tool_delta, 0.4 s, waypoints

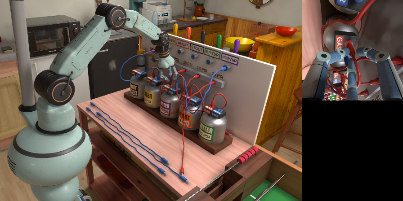R 128 592 1376, 29 95 11, 89 -31 35, 19, tips 0 -16 147, 15 9 146, -17 7 147. Base. Camera 844, 1 47 88, 100 -3 0

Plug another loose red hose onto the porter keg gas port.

R501499502500499500488t500502500i494496500m508498500 B500500500
